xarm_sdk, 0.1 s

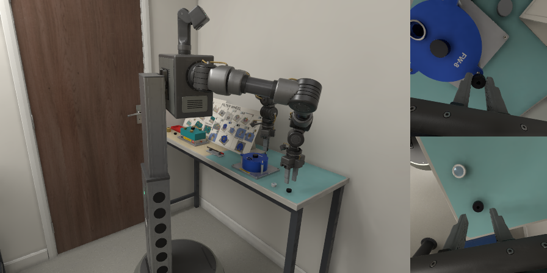R 458 -359 66, -1 0 -100, 98 21 -1, 39. L 511 -54 111, 0 0 -100, 75 67 0, 24. Base. Camera -313 -1297 639, 33 89 -30, 94 -34 1
right.set_servo_cartesian([457.5, -358.8, 66.1, -179.7, -0.1, 102.0])
right.set_gripper_position(304)
left.set_servo_cartesian([510.8, -53.5, 111.1, 179.9, 0.2, 131.8])
left.set_gripper_position(186)
base.move(0.0, 0.0, 0.0)

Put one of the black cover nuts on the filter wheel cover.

right.set_servo_cartesian([457.7, -358.6, 66.2, -179.7, -0.1, 102.0])
left.set_servo_cartesian([510.1, -53.4, 105.9, 179.9, 0.2, 131.8])
left.set_gripper_position(110)
